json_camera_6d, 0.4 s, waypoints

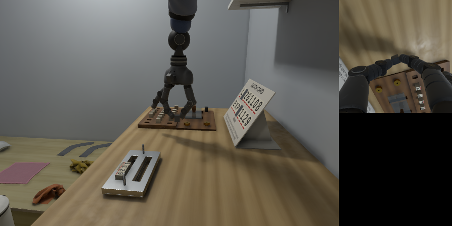R 32 0 819, 0 96 27, -87 -14 47, 63, tips 0 -18 176, 15 17 178, -15 118 160. Base. Camera 1122, -1 -96 -27
{"arm": {"position": [0.032, 0.000, 0.819], "rotation": [-0.487, 0.238, -0.841, -0.874, -0.136, 0.467], "gripper": 0.063, "thumb": [0.000, -0.018, 0.176], "index": [0.015, 0.017, 0.178], "middle": [-0.015, 0.118, 0.160]}, "base": [0.000, 0.000, 0.000]}

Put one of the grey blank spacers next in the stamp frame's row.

{"arm": {"position": [-0.045, 0.038, 0.692], "rotation": [-0.531, 0.215, -0.819, -0.847, -0.164, 0.506], "gripper": 0.048, "thumb": [0.000, -0.013, 0.175], "index": [0.015, 0.010, 0.176], "middle": [-0.015, 0.119, 0.160]}, "base": [0.000, 0.000, 0.000]}
